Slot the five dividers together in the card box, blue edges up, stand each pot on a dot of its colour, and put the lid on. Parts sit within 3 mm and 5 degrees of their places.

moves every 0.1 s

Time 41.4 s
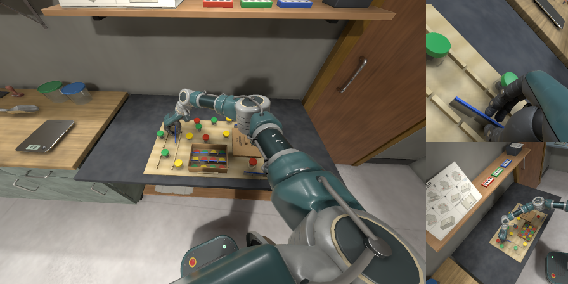C552 R446642379498600501401499485007t515535624i524556626m506558626r490540566l478539560e527572331 E479552

Rt500504500m500495500
R500499498t500504500m500494500
hold
Rt501508498i498493498m500497498l500500499
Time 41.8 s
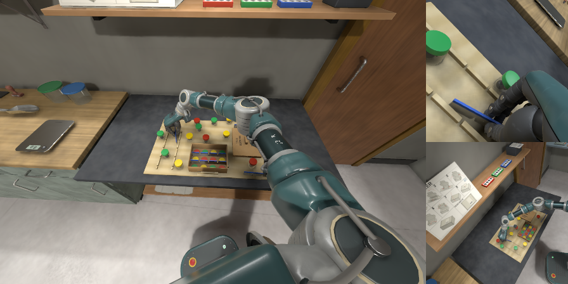C552 R446642379498600501401499485000t515537625i524552626m507553626r490540566l478539560e527572331 E479552

Rt502516494i497490496m499495496r500500497l501501498
Rt502522490i496487495m499492494l501501497
R500497498t502521491i497488495r500500497
R502487496500501500500t502521491i496487494m499490495r500500497l501500498
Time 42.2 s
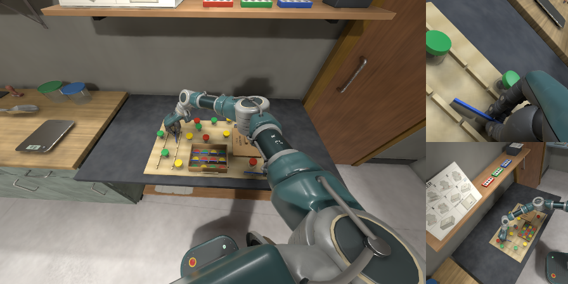C552 R446642379498600501401499485000t515539624i524550626m506552625r490540563l479540557e527572331 E479552

R507474493r500500497l500500498
R516463487500502501500m499492496r500500497l500500498
R524460479500504502500t504522491i498490496r500500497l500500498e548472503
R533469472500505502500
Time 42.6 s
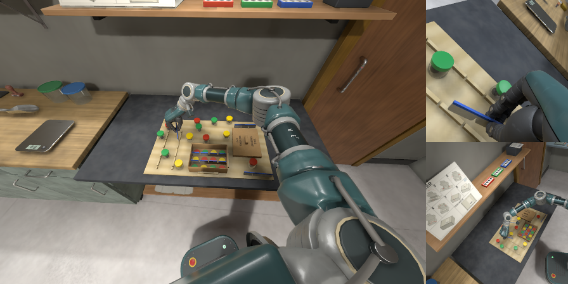C552 R452629374497600501401497488000t514538624i523550626m506552625r490540560l479540554e541563332 E479552

R538481466499505502500i498488495r500501498l500501498
R541492462499505502500
R542498461499505502500e555490483
R543501461499505502500i495491496m500490495r500501498l500501499e553490479
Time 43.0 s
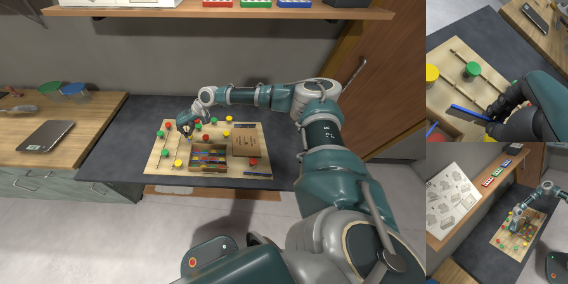C552 R466624362494600501400494495000t515538624i526548625m506552625r490541558l478541552e566556327 E479552

R542502462499505502500
R539506465499505502500
R534510469499504502500t503522491i495490496r499502499l500501499
R528513474499503501500
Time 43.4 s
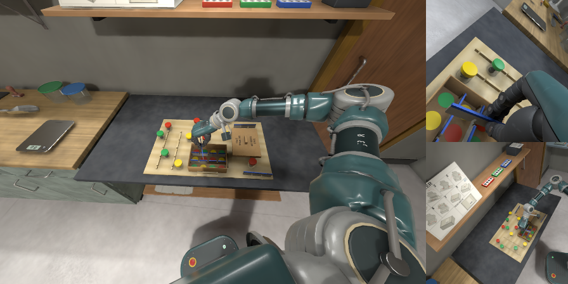C552 R483626347491600501400491503000t515538624i526549625m508552625r490541556l478541552e585555317 E479552

R521513479500503501500
R512508487
hold
R499500499
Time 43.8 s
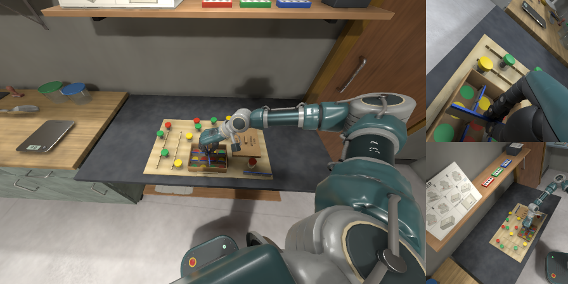C552 R491630341489599501401489506000t515538624i525549625m508552625r490543556l478542551e591557312 E479552

R499500499499500499500
hold
R499499499t504522491
hold
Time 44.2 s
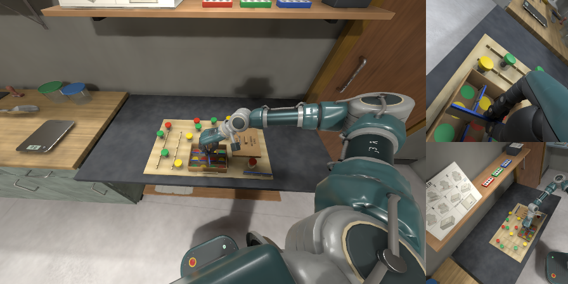C552 R491631341490600500401490506000t515538624i525549625m508552625r490543556l478542551e590557312 E479552

R499499500500505500500e500496500
R499499500500509499500e501492500
R499498500500512499500
R498500500500511499500
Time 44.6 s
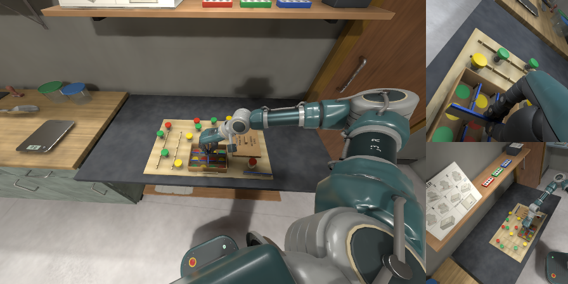C552 R491630341491600501402491517000t515538624i525549625m508552625r490543556l478542551e590554313 E479552

R499505500500507499500
R499512499t505522491m497489494
R499514499500501500500
R499513498
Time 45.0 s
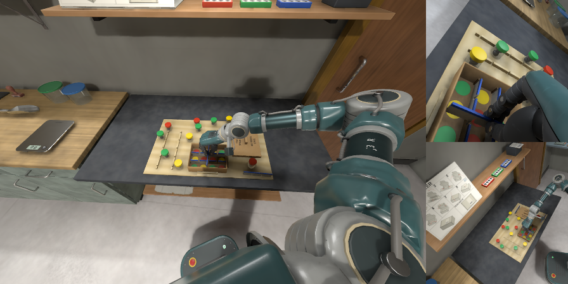C552 R491635342491600501403491523000t515538624i525549625m507552625r490543556l478542551e589556313 E479552

R499512498
R500513498
R500514499
R499512499
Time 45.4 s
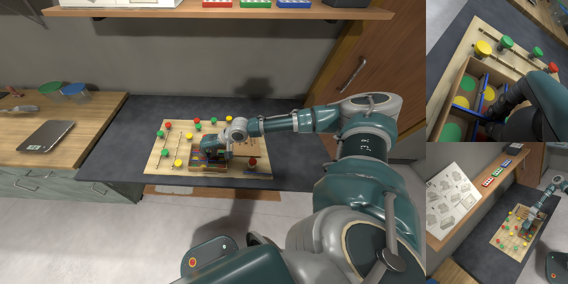C552 R491640342491600501403491523000t515538624i525549625m507552625r490543556l478542551e588558314 E479552

R499509499
hold
R499502498
hold
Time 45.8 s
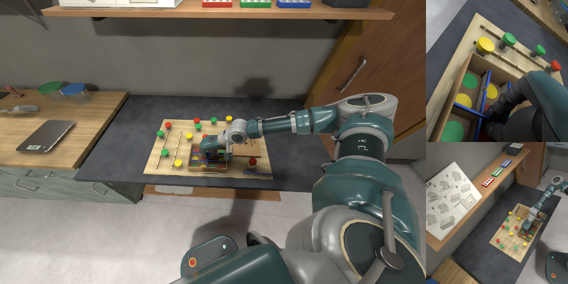C552 R491642342491600501403491523000t515538624i525549625m507552625r490543556l478542551e587559315 E479552

hold
R499500499t504517493i497492497m499493496
Rt501506498i499498499m500497499
Rt500499500i500501500m500501500
Rt500499500
R500498499t500499500i500503501m500502500
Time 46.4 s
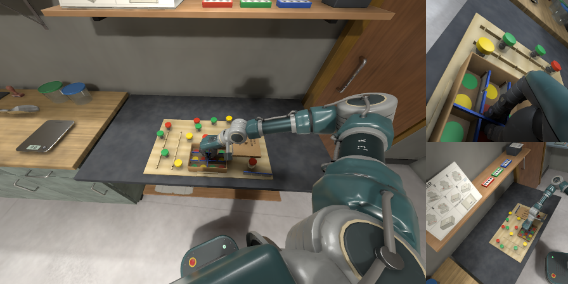C552 R490642342491600501403491523001t515535625i524549625m507553625r490543556l478542551e587559315 E479552

R500495499t500499500i500504501m500503500
R500484499t501496500i500509501m500506500r500499501l500499501
R501474498500499500500t501489499i500518498m500510500r500499502l501498505
R505475495500495500500t500492500i500517499m500509500r500498506l500499503
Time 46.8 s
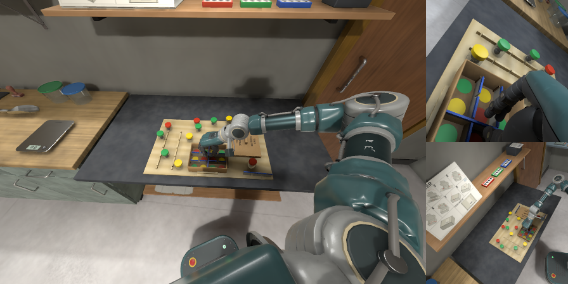C552 R491635342491600501403491522016t516529624i524559626m507561625r490542557l478541553e589557313 E479552

R510484493500490499500t500497500i500513499r500499504l501498505
R515492492500484499500t500502500i500503500r500497504l500500503
R518497492500481499500r500498503
R520500490500480500500r500499503l500500502
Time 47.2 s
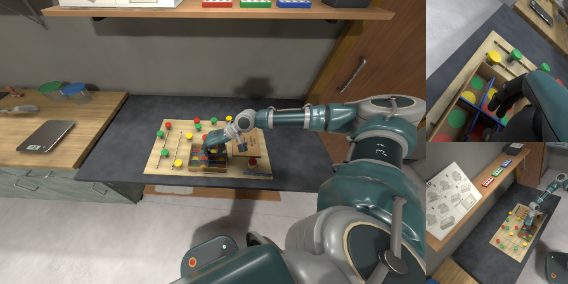C552 R498632339493600500400493500022t516529624i524566625m507565625r490539563l478540557e594556309 E479552

R521500490501479500500
R521499490501479499500i500499500e507501493
R521500491501479499500r500501502l501500501e505499495
R521500491500480499500e504499496
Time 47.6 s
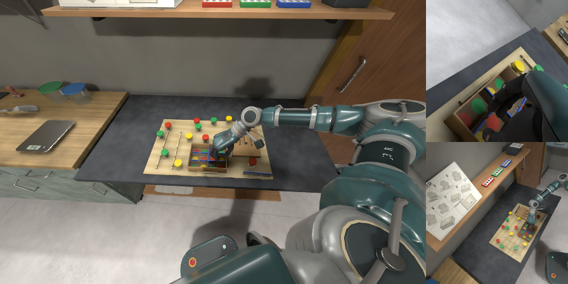C552 R507632335493600499405494470021t516529624i524565625m507565625r490540565l478540559e597557306 E479552

R521500491500480499500
R521500490501480498500l500499501
R521500490501480498500
R522500490500480499500
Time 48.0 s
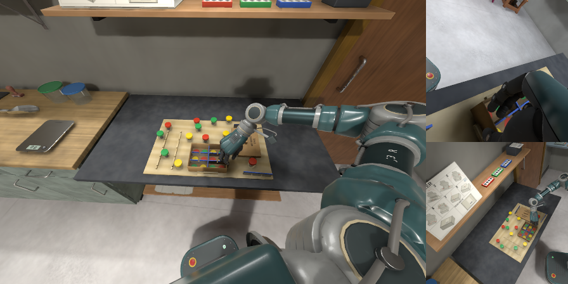C552 R516632332496600499417496445021t516529624i524565625m507565625r490540566l478539560e598557305 E479552

R522500491500479499500
R521500491501479499500
R521499491501480499500
R521499490501480499500
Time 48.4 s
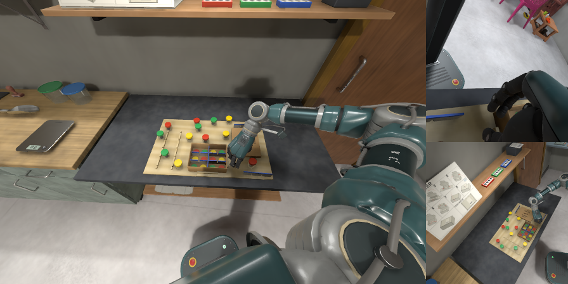C552 R526632328497600499437497423021t516529624i524565625m507565625r490540566l478539560e599557304 E479552

R521500490501480499500
R521500490501480499500
R521500491501480499500e502497498
R520500491501480499500e501496499
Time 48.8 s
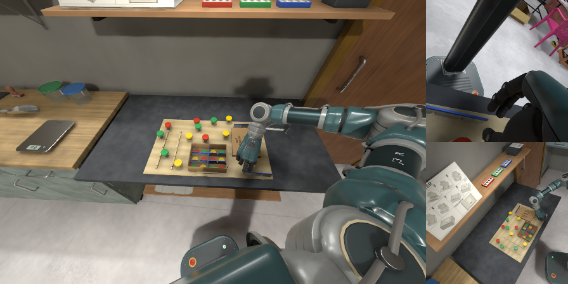C552 R535633325498600500462500408021t516529624i524565625m507565625r490540566l478539560e600557302 E479552

R518501492501480499500
R515502493500481499500
R514504493500482499500
R516509492500488500500
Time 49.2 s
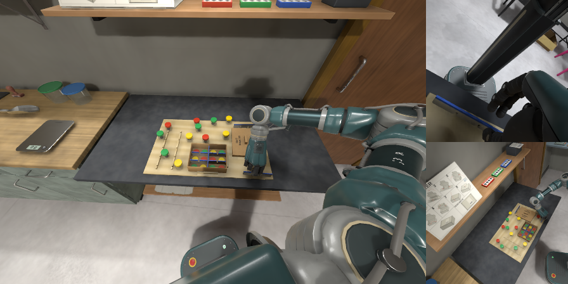C552 R541634322498600501488501401021t516529624i524565625m507565625r490540566l478539560e600556302 E479552

R517514491
R512511494
hold
hold
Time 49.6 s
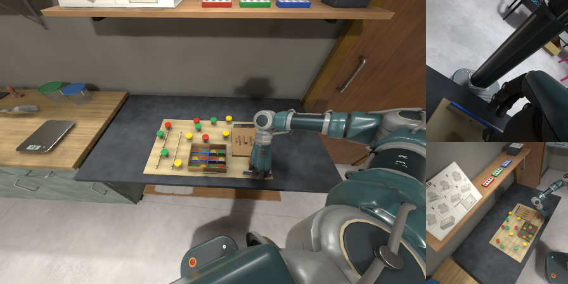C552 R545638321498600501489500401021t516529624i524565625m507565625r490540566l478539560e602557300 E479552

hold
hold
R500505499501500499500t499502500i500497500m500498500
R500511499t499504500i500495500m500496500
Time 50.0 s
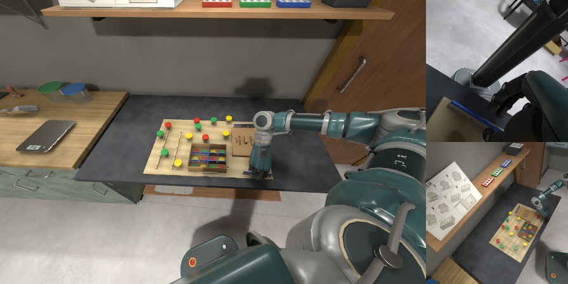C552 R545638321499600501489501401020t515529624i524564625m507564625r490540566l478539560e602557300 E479552

R500513499i500495500m500496500
R499511499t500504500i500495500m500496500
R499506499t500504500i500495500m500496500
Ri500495500m500496500
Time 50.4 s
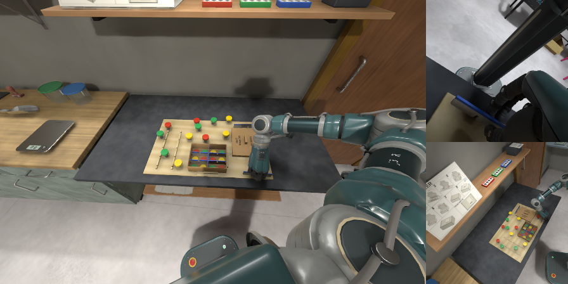C552 R545643321499600501489501401010t515534624i524558626m507559625r490540566l478539560e601558301 E479552

Rt500504500i500494500m500495500
Rt500504500i500494500m500495500
Rt500504500m500495500
Rt500502500m500495500
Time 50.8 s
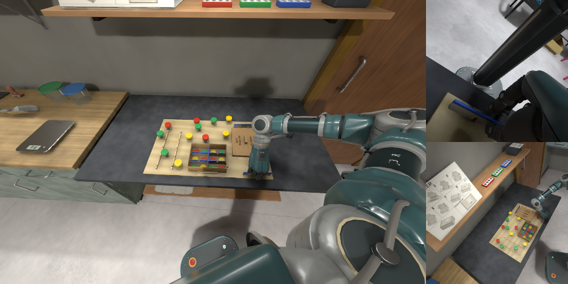C552 R546643321499600501489501401000t515537625i524552626m507553625r490540566l478539560e601558301 E479552

Rt501507497i498496498m499498498r500500499l501500499
R500498499t502516494i498493497m499495497r500500497l501500497
R499486499t503522491i497490496m499493495
R498473499500501500500t503520492i497490496r500500497l501500497
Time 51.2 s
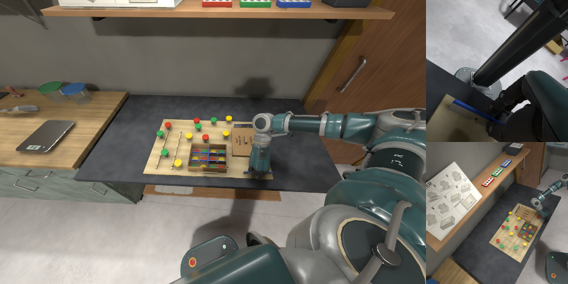C552 R545639321499600501489501401000t515540624i524551626m507553625r490540563l479539557e601558301 E479552

R494467501500502500500i497489495m499491495r500500497l501500497
R489469503500503500500i497488495
R488479505500509500500r500500497l500500498
R489489504499516500500r500501497l500500498
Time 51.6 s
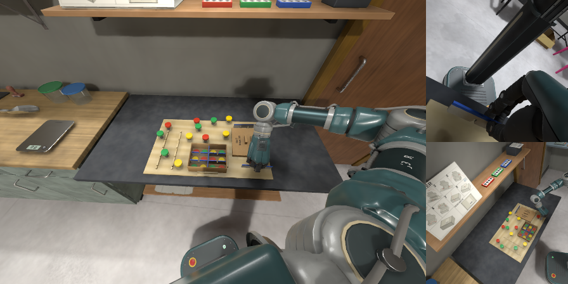C552 R542629322499600501483501401000t514540624i524551626m507553625r490540560l479539555e602556300 E479552

R491495503499520501500
R490496503499520501500i497489495r500501498l500501498
R489497503499520501500
R487498504499520500500e503498497
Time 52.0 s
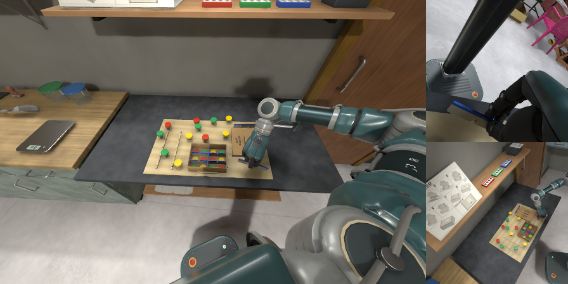C552 R537627324498600499452498412000t514540624i523551626m507553625r490541558l479540552e604556297 E479552

R486499505499520500500r500501499l500501499e502497498
R485499506499520501500
R485499505499520501500
R485499505500520501500r499501499l500501499
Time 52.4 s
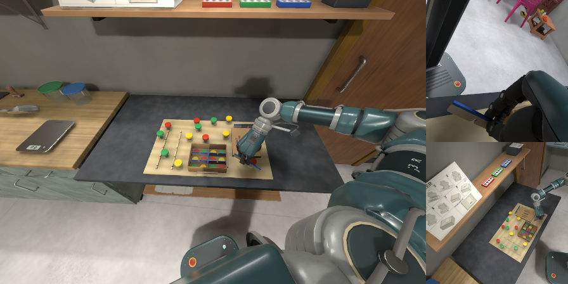C552 R531627327497600498429496430000t514540624i523551625m506553625r490542557l478541551e604555297 E479552

R485499505500520501500
R484500505500520501500
R484500506499520501500
R483499506500520501500
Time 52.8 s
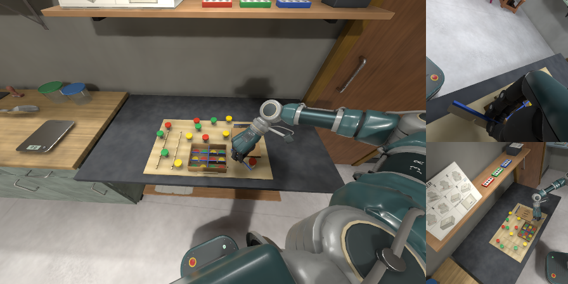C552 R525627330495600498412495453000t514540624i523551625m506553625r490542556l478542551e605556295 E479552

R483499506500520502500
R483499506500520502500
R483499506500520501500
R484499506500520501500
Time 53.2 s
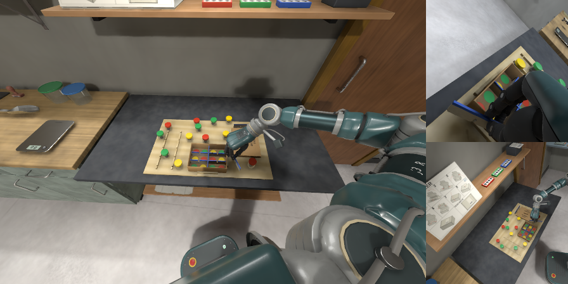C552 R518627333493600499402493480000t514540624i523551625m506553625r490542556l478542551e606556295 E479552

R484500505500519501500
R484501505500519501500
R479502508500517501500e495498509
R474504511500514501500e489497517
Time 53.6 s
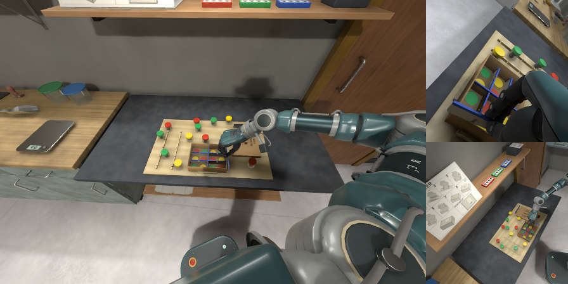C552 R512628336491600500400491503000t514540624i523551625m506553625r490542556l478542551e605556296 E479552

R470506512501511501500
R472507510501509501500
R483504506
R494501501500502500500
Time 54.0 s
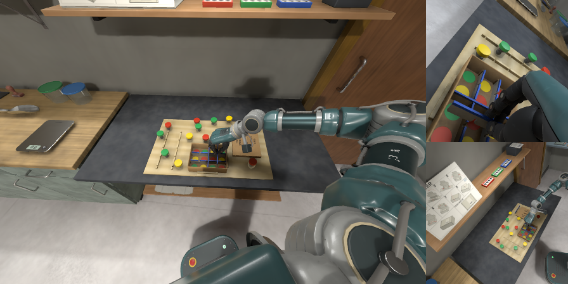C552 R502630341490599501402490516000t514540624i523551625m506553625r490542556l478542551e599556304 E479552

hold
hold
hold
hold
R499506499500499502500
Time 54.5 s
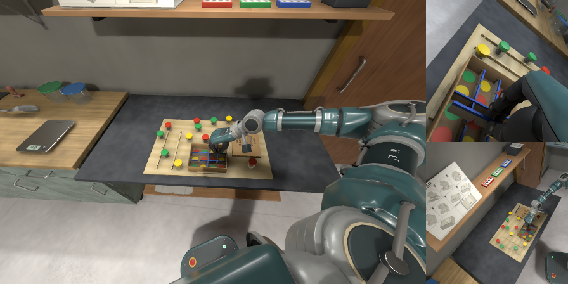C552 R502630341490599501402490516000t514540624i523551625m506553625r490542556l478542551e599556304 E479552

R500511498499499504500
R500514498499499503500
R500512498
R498513499
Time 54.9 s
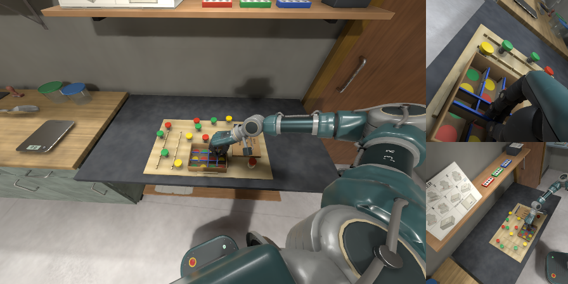C552 R502635341486599500402486515000t514540624i523551625m506553624r490542556l478542551e598558305 E479552

R499514498
R499513498
R499511498
R499509498
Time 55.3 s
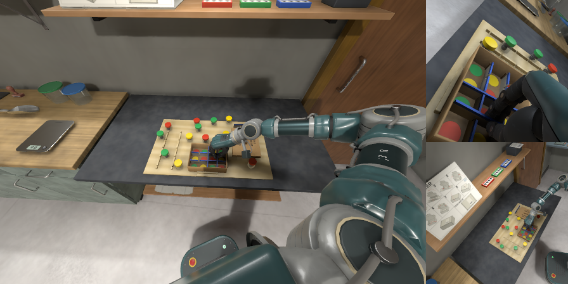C552 R501639341486599501402486515000t514540624i523551625m506553625r490542556l478542551e597560306 E479552

R499507498
R499502499
R500501498500500500500
hold
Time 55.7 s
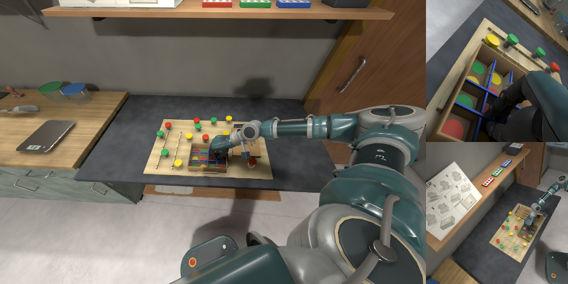C552 R501641341486599500402486515000t514540624i523551625m506553624r490542556l478542551e597560306 E479552

hold
R499500499t502514495i498492497m499493497r500501500
Rt501505498i499497499m500498499
Rt500499500i500501500m500501500r500499500
R499500499t500499500i500501500m500501500r500499500
R500498499t500498500i500502500m500502500
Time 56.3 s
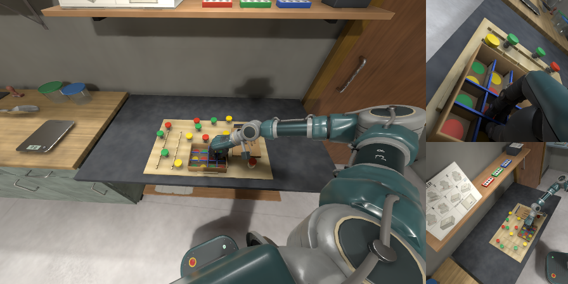C552 R501641341486599500402486515001t514538624i523553626m506555625r490542556l478542551e596560306 E479552

R500494499t500498500i500502500m500502500
R500483499t500494500i500507500m500506500r500500501l500499501
R501474501t501492500i500511499m500509500r500498503
R504473506500504500500i500510500r500499506l500499504
